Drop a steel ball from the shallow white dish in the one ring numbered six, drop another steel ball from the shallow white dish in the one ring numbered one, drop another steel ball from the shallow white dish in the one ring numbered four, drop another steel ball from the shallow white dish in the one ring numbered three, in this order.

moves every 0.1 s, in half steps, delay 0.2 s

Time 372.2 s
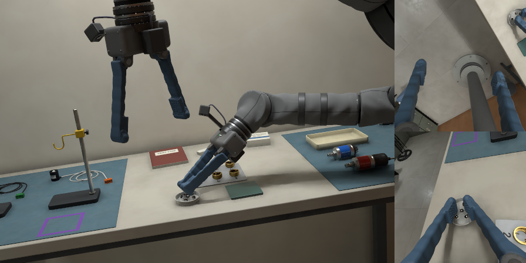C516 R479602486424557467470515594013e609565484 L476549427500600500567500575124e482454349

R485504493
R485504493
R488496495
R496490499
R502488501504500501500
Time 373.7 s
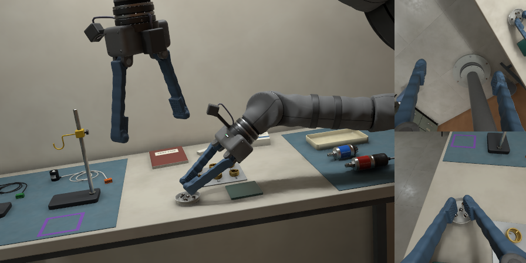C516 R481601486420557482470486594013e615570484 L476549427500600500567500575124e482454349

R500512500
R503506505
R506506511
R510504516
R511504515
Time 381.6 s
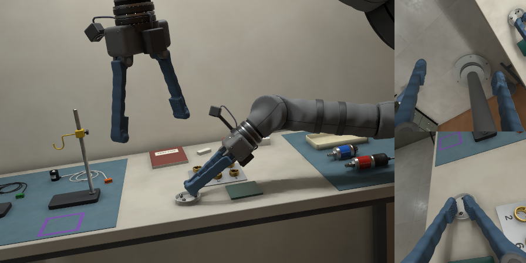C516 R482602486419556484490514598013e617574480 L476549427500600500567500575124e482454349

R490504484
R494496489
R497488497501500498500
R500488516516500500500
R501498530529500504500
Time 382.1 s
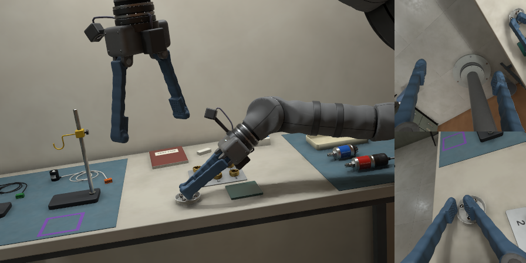C516 R480603482419556484490514598013e615573478 L476549427500600500567500575124e482454349

R500508527526500504500
R501514514
R502514504
R502514501
R500514500
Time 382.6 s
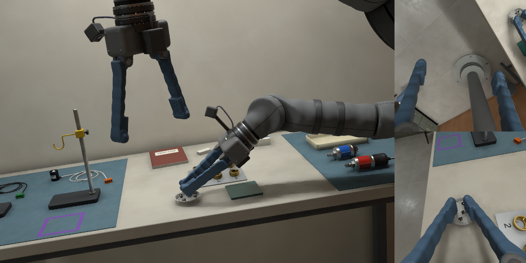C516 R480602486418557491490501599013e615573479 L476549427500600500567500575124e482454349

R500514500
hold
hold
R500504500501500498494
hold
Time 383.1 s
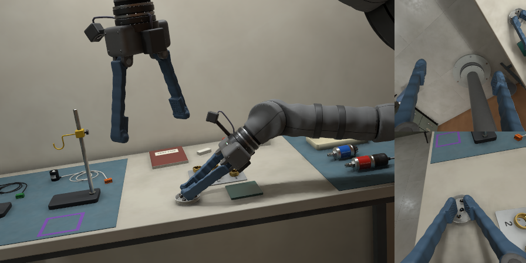C516 R480605486418557492490500599013e616574479 L476549427500600500567500575124e482454349

hold
hold
R500502500
R500490500
R502474501
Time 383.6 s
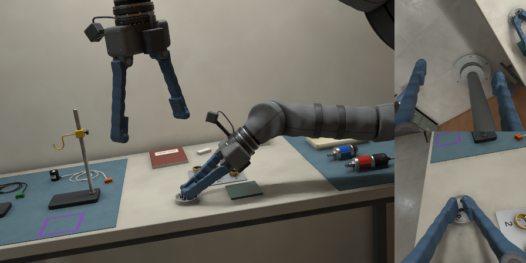C516 R480605486418557492490499599008e616574479 L476549427500600500567500575124e482454349

R504464514
R511464530
R520472557
R528478577
R535488597e524482539
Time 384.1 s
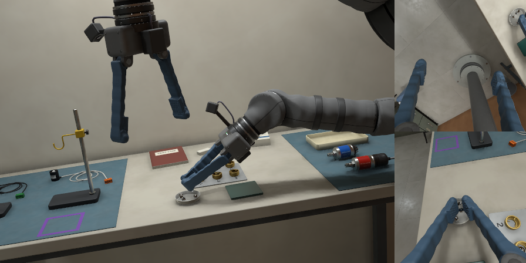C516 R481599490418557492490499599008e616572481 L476549427500600500567500575124e482454349

R539496605
R542500610
R539498611
R537504604
R532510589
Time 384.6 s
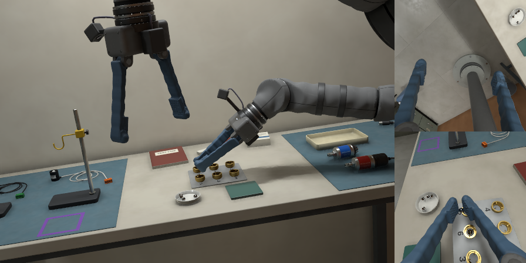C516 R488597509418557492490500599008e621568491 L476549427500600500567500575124e482454349

R523520565
R516524546
R509520523
hold
hold
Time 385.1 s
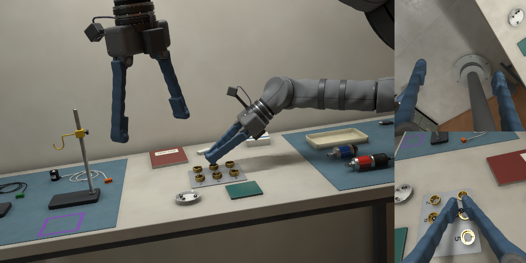C516 R495601528418557492489500599008e623563496 L476549427500600500567500575124e482454349

hold
R500502500500500500503
hold
R498500496
R492488485
R484478470
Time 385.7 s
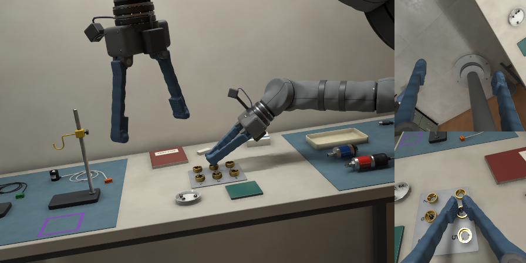C516 R495601529418557492490500599008e623563496 L476549427500600500567500575124e482454349

R469476444
R458482421e477514475
R446490403e468518464
R442494394e460518457
R440498389
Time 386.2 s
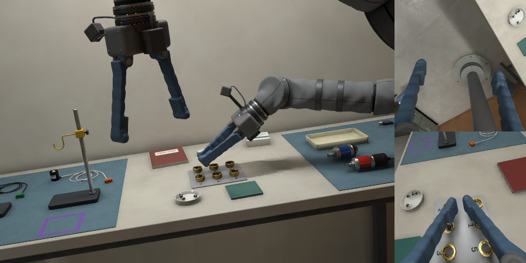C516 R491598520418557492490500599011e621564494 L476549427500600500567500575124e482454349

R438500388
R443498398
R451496410
R464496434
R477496456
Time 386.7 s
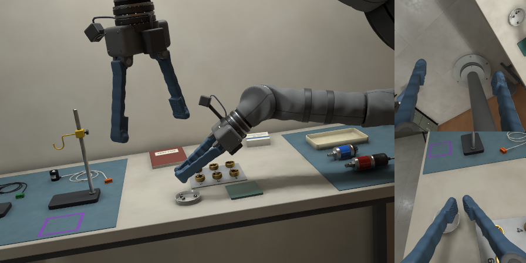C516 R477597496418557492490500599011e612567484 L476549427500600500567500575124e482454349

R487498478
hold
hold
hold
R508502497497500500500
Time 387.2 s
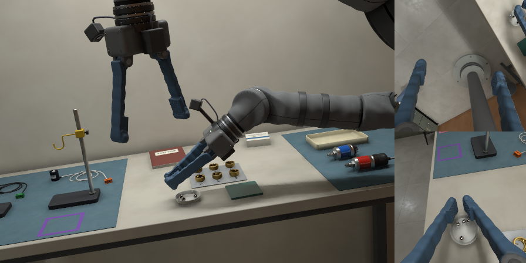C516 R472597486418557492490500599011e607567480 L476549427500600500567500575124e482454349

R519506493493500499500
R535512488489500498500
R546514487486500498500
R550514485484500500500
R548516484484500500500e544530496
R537512487487500499500
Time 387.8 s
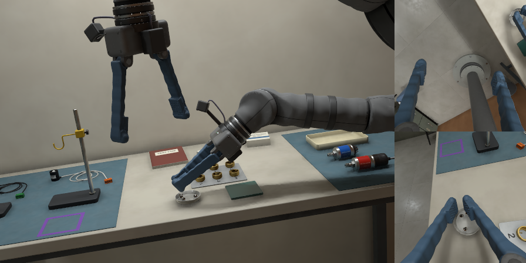C516 R477598484419557489490505599011e612570480 L476549427500600500567500575124e482454349

R525510493491500498500
R512510495
R505512497
R501512498
R499512502
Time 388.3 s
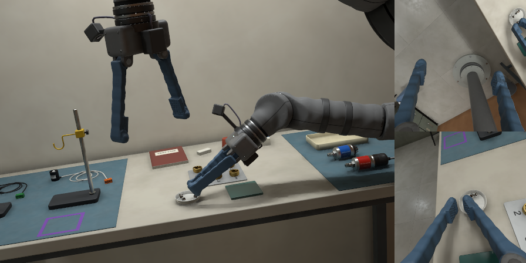C516 R485601482419557484490514599011e619575480 L476549427500600500567500575124e482454349

R493508505
R486504507
R482502508
R481504510
R481504510
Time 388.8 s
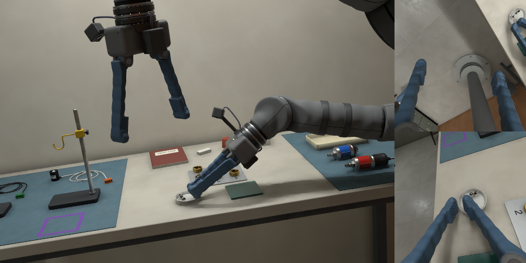C516 R484603482419557484490514598010e619575479 L476549427500600500567500575124e482454349

R484504510
R489496506
R495490506503500500500
R501490511516500503500
R504496517529500504500
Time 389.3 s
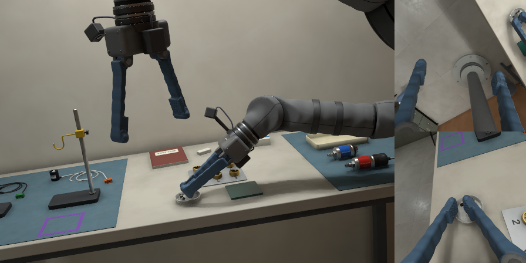C516 R480602484419557484490514598011e615572480 L476549427500600500567500575124e482454349

R507508514524500503500
R503512508
R500516503
R500516500
R498514499
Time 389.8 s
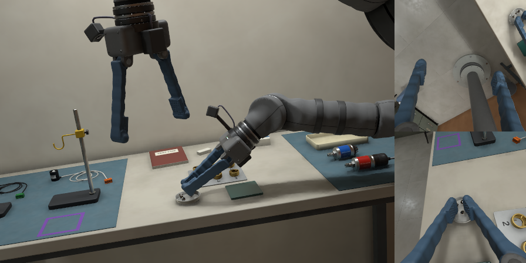C516 R481602487418557491490501599011e616573480 L476549427500600500567500575124e482454349

R500512500
R500508500
hold
hold
R500504500501500498496
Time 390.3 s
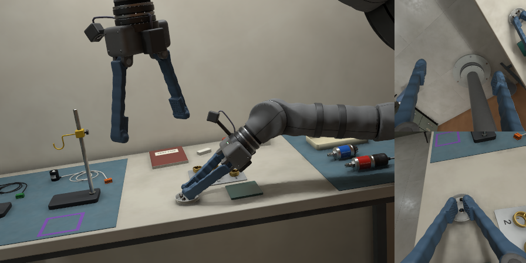C516 R481605487418557491490500599011e616573479 L476549427500600500567500575124e482454349

hold
R500504500500500500496
hold
R502504501
hold
R502496501
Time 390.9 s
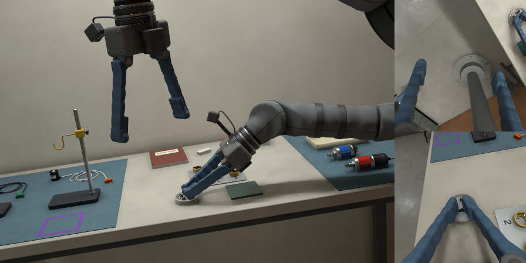C516 R480605486418557492490500599008e616574479 L476549427500600500567500575124e482454349

R502482501
R501468508
R501462520
R501468541
R505476565
R507484586e497472531
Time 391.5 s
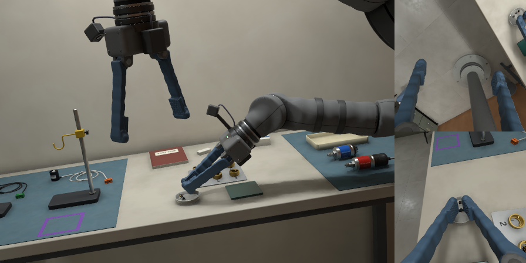C516 R481601488418557492490500600008e616572482 L476549427500600500567500575124e482454349

R510492599e497470531
R510496604e492466530
R508498607
R509502603
R508508594
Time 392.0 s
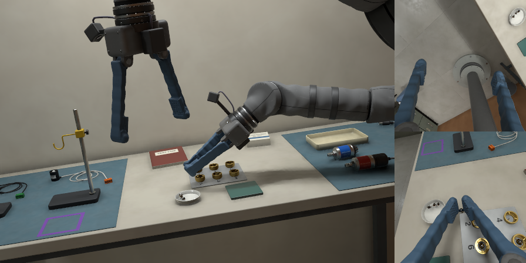C516 R482597507418557491490500599008e616566489 L476549427500600500567500575124e482454349

R507516575
R505524552
R502522531
R501516514
hold
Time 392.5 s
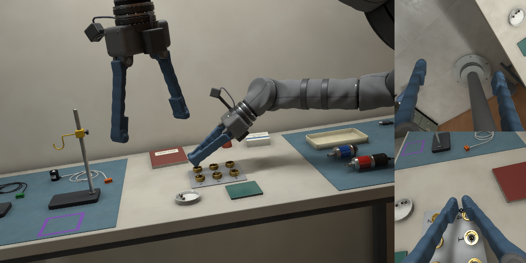C516 R484599525418557491490500599008e611558493 L476549427500600500567500575124e482454349

hold
hold
R502500501501500498505
hold
hold
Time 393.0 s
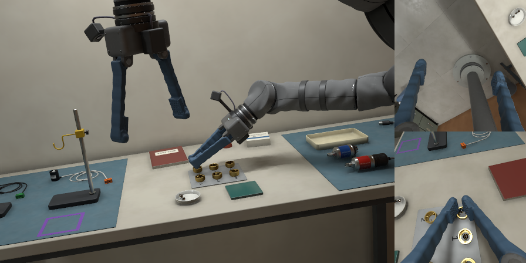C516 R484602528418557491490500599008e610557493 L476549427500600500567500575124e482454349

hold
hold
hold
R500498497
R496488486
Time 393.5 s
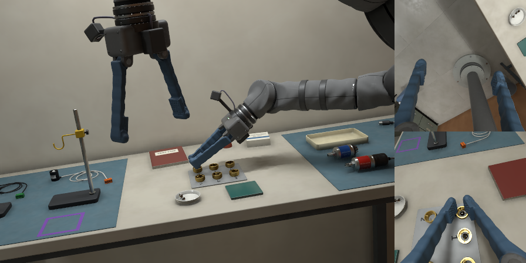C516 R484601528419557492490500599013e611557493 L476549427500600500567500575124e482454349

R491478468500498500500
R483476443499496502500
R477482419500494500500
R472490401500492500500
R470496392500492500500e489524467
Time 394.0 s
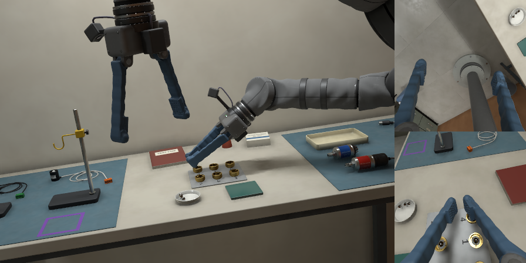C516 R483598523419557491489500599013e612558493 L476549427500600500567500575124e482454349

R470500389499492502500
R470500389499492502500
R470498397500492500500
R472498410500494500500
R480498432500494500500
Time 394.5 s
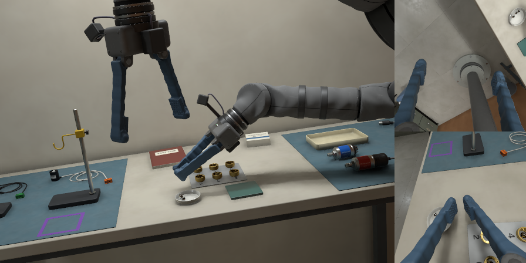C516 R475597497419557486483500598013e610564486 L476549427500600500567500575124e482454349

R488498455
R496496478
R498498490
hold
hold
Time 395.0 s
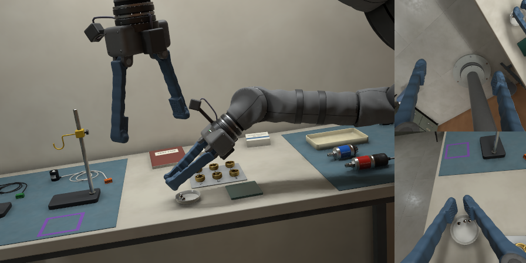C516 R472597485420557484480499598013e607565482 L476549427500600500567500575124e482454349

hold
R509516505484500497500
R515530507471500494500
R513532509473500495500
R506522502
R500514500496500499500
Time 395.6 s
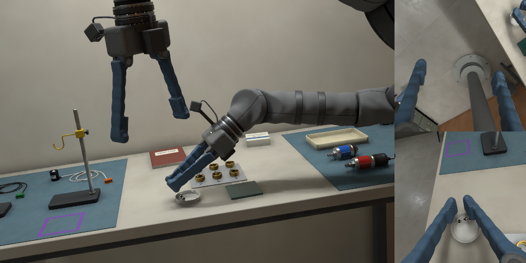C516 R473599485421557479480508598013e607565482 L476549427500600500567500575124e482454349

R501512498
R508508499
R515504498
R520504499
R523504498
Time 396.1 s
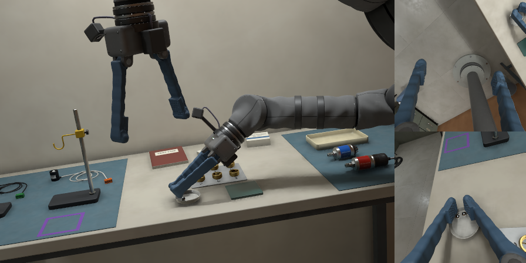C516 R474603486421556475480514597013e607565482 L476549427500600500567500575124e482454349

R523506498
R521504500
R516496500
R506490500
R492488503
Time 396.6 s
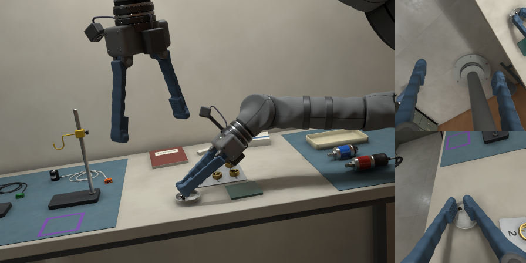C516 R479602485421556475480514597013e612568483 L476549427500600500567500575124e482454349

R482492506
R483502507
R492508503e488498490
R497512503
R500512500
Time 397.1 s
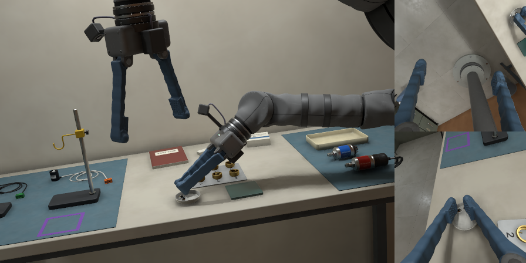C516 R478601486421557475480514597013e610566483 L476549427500600500567500575124e482454349

R505508497
R514504491
R518504489
R519504487
R519506487
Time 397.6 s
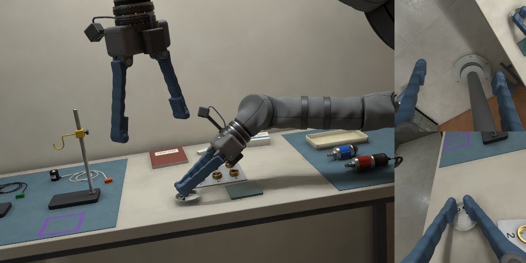C516 R478602486421556475480514597013e610568482 L476549427500600500567500575124e482454349

R518504489
R512496492
R506490500501500498500
R497490513514500502500
R489498525527500505500
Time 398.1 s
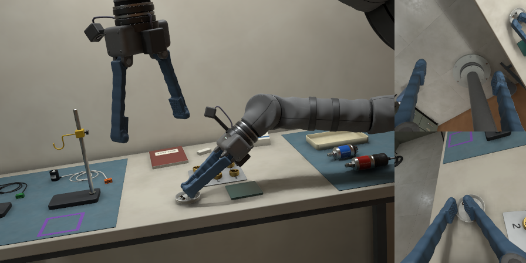C516 R481602483421557475480514597013e615570483 L476549427500600500567500575124e482454349

R489506522524498505500
R494512513
R499514504504500501500
R500516500
R500516500
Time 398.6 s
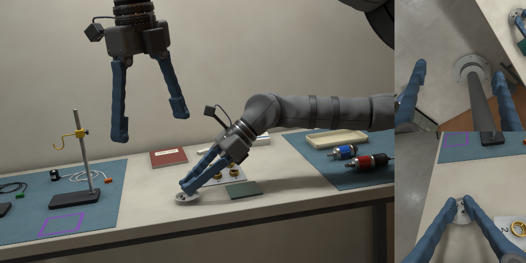C516 R480602487420558482479501598013e614569484 L476549427500600500567500575124e482454349

R500514500
hold
hold
R500504500500500500494
hold
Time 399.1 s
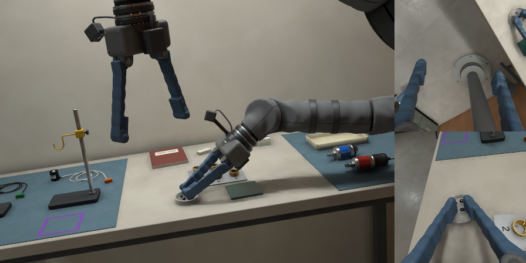C516 R480605487420557483479500598013e614570483 L476549427500600500567500575124e482454349

hold
hold
R500502500
R500490500
R502476501
R509464508
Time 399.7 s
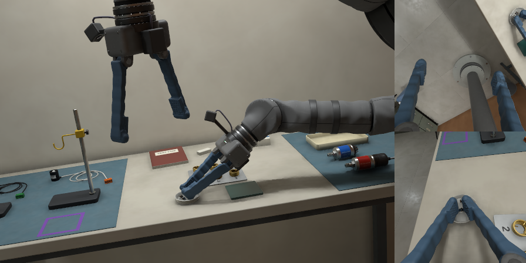C516 R480605487420557483479500598008e614570483 L476549427500600500567500575124e482454349

R521464518
R536470534e533500523
R552478550
R562488559
R569496568
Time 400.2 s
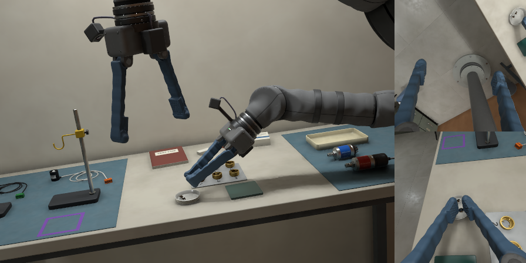C516 R483599490420557483480500598008e618569486 L476549427500600500567500575124e482454349

R572500570
R573502569
R567506563
R558510556
R542520540
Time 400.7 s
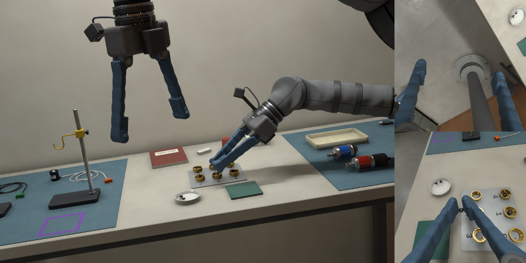C516 R499597504420557483480500598008e631569494 L476549427500600500567500575124e482454349

R527526526
R515520513
hold
hold
hold
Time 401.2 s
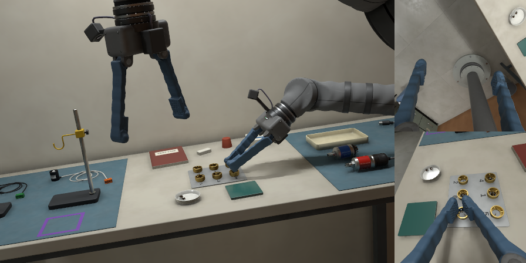C516 R508601513420557483479500598008e639569497 L476549427500600500567500575124e482454349

R500500500500500500505
hold
hold
hold
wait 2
R499498502
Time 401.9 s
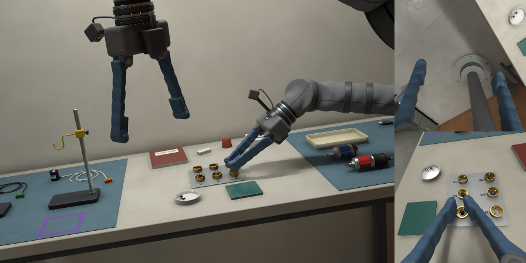C516 R508601513420557483479500598013e639569497 L476549427500600500567500575124e482454349

R497482503
R495462509500500500540e493490508
R494444516500500500540
R490432521500500500540
R488420526500500500540
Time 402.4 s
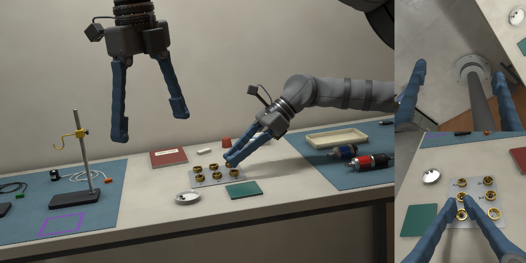C516 R508597514420557483479500598013e639568497 L476549427500600500567500575124e482454349

R486410528500500500540
R486412528500500500540
R489420525500500500540
R491440519500500500540
R495460512500500500519
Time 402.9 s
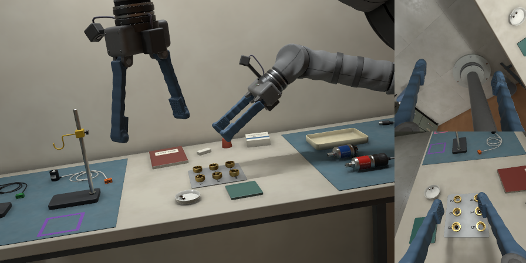C516 R505581519420557483479500598066e635560504 L476549427500600500567500575124e482454349

R498480506
hold
hold
hold
hold
